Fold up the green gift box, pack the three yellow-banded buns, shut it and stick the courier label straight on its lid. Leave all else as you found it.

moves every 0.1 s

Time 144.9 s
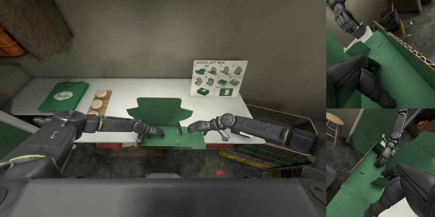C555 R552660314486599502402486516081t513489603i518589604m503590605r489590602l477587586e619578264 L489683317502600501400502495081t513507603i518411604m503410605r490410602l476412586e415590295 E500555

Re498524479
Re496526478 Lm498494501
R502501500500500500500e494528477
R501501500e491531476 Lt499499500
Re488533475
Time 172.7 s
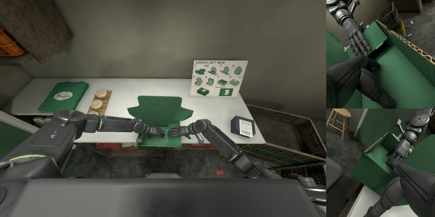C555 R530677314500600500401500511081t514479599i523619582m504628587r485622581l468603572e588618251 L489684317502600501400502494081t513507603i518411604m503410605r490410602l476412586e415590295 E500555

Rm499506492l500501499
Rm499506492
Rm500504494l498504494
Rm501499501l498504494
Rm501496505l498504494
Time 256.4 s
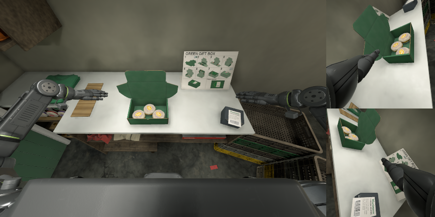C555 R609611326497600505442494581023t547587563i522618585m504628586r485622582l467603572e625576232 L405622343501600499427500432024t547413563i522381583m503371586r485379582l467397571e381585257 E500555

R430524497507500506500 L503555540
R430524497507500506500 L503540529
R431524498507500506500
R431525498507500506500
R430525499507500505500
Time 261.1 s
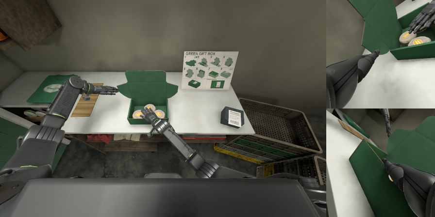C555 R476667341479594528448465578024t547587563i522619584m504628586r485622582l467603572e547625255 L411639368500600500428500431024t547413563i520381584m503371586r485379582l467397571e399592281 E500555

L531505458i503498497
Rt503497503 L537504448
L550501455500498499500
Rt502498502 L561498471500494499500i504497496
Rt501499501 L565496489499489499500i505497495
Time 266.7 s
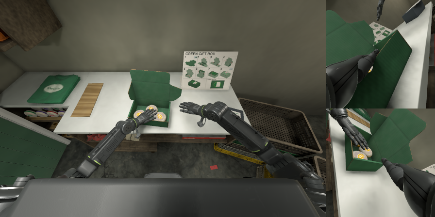C555 R542641335497600504440495580024t547587562i522619583m504628586r485622582l467603572e605603258 L477668339524594525436535432022t546411561i522382584m504371586r485379582l467397571e417621249 E500555

R523493530
hold
L499508498t502502503
hold
hold
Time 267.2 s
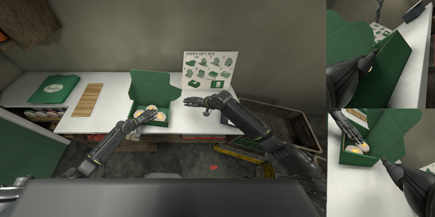C555 R549639343499600500437500578024t547587562i522619583m504628586r485622582l467603572e605600264 L477668339525594525436535431022t546411560i522382584m504371586r485379582l467397571e417621250 E500555

Lt499502504
Lt498502504
Lt499502504
R500500502 Lt503504504
Lt504504504
Lt504505505
Li500500499
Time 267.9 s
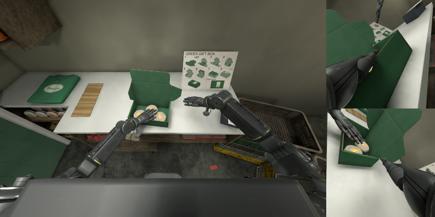C555 R549639343499600500437500578024t547587562i522619583m504628586r485622582l467603572e605600264 L477668339525594525436535431022t544411562i522382584m504371586r485379582l467397571e417621250 E500555

hold
Li500500499
Lt504504504i501497496
hold
R501500503 Lt504503503
R503500522 Lt504503503i500497496
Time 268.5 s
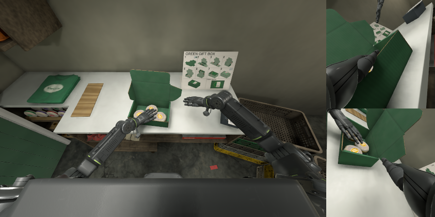C555 R549639343500600500437500578024t547587562i522619583m504628586r485622582l467603572e605600264 L477668339525594524437535431023t546413563i522382585m504371586r485379582l467397571e417621250 E500555

R503500542
R491499549500502500500 Lt504504503
R477499541500504499500
R469501507
R468503474 Lt503503503
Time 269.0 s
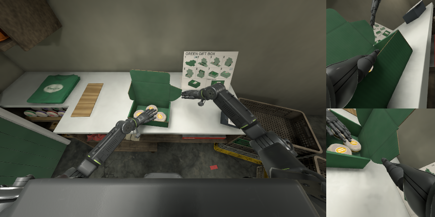C555 R546640357500600499439501579024t547587562i522619583m504628586r485622582l467603572e596601275 L477668339525594524437535431024t547413562i522382585m504371586r485379582l467397571e417621249 E500555

R462504454i501501498 Lt504503504
R453503452501501500500i503502497 Lt501502503
R441501467500503500500 Lt502503503
R434498486500507500500i504503495 Lt501502503
R435495506500514500500i505504494 Lt502502502
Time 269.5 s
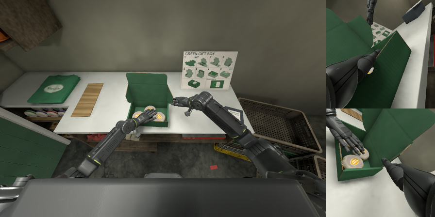C555 R529641344500600500442500582023t547587562i519618585m504628586r485622582l467603572e590608272 L477668340525594524436535431025t548414564i522382585m504371586r485379582l467397571e416621250 E500555

R442492520500519500500i505504494 Lt500501501
R452494535500523500500i506504493 Lt500501502
R461497543500523500500i505504493 Lt500501502
R473499536501517500500i503503493
Ri499500499m503503497 Lt500501502
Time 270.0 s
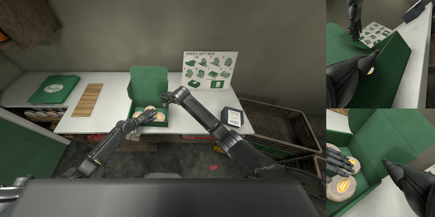C555 R510639355500600499466501594023t547587562i525620582m502626589r485622582l467603572e569611282 L477668339524594524436534431025t548414563i522382584m504371586r485379582l467397571e417621250 E500555

Ri497499500m503504496 Lt499501502
Ri497499502
Rm501506493 Lt502501501
Ri499500501m501507491 Lt502501500
Rm501508490 Lt502501500
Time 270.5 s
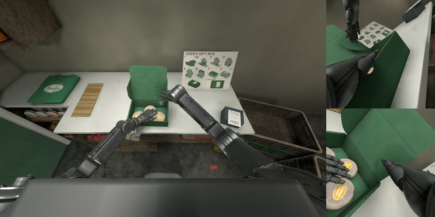C555 R508639358500600500471500596023t547587562i522620581m504625589r485622582l467603572e566610283 L477668339524594524436534431024t548413563i522382584m504371586r485379582l467397571e417621250 E500555

Rm501507492
hold
Rm501506493 Li500500499
Rm501506493
Lt503501500i500500499
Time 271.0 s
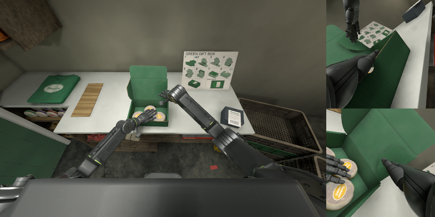C555 R508639358500600500471500596024t547587562i522620582m504627587r485622582l467603572e566610283 L477668339524594524436534431023t546413563i522384586m504371586r485379582l467397571e417621250 E500555

Rm501506493 Li500497496
hold
Rm500506493
R500500498
R503499483500498500500m500506493
R509498466500497500500 Li501497496
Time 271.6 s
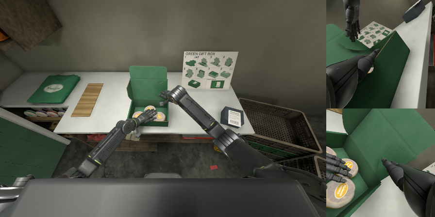C555 R508639355500600501470499596026t547587562i522620582m504632582r485622582l467603572e567611282 L477668339524594524436534431023t548413562i522382585m504371586r485379582l467397571e417621250 E500555

R520498457499495500500
R533498458499494500500m499503496
R545499468499494500500m499501498
R551500477499495500500i500500499m499499501
R540500487m500497504 Lt501501502
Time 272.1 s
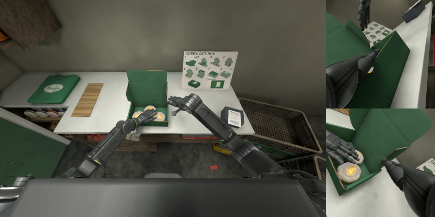C555 R522638342500600501464499593026t547587562i522620582m504632582r485622582l467603572e582613271 L477668339524594524436534431024t548413562i522382584m504371586r485379582l467397571e417621250 E500555

R524500493m500498503
hold
Lt499501501
Lt501501501
Ri500500501
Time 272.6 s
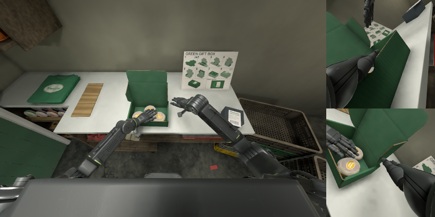C555 R526638341500600500463500593026t547587562i522620581m504631584r485622582l467603572e588611268 L477668339524594524436534431024t546413563i522382584m504371586r485379582l467397571e417621250 E500555

Lt501501501
Lt501501501
hold
R500499499
Li500498497
Lt502501500
hold
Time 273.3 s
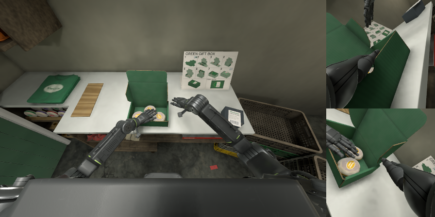C555 R526638341500600500463500593026t547587562i522620582m504631584r485622582l467603572e588611268 L477668339524594524436534431024t546413563i522382584m504371586r485379582l467397571e417621250 E500555

hold
R500478498503497501500e516483511
R500456497505495502500e529468520
R499438497507495503500e535455528
R495434498508496504500e530451531
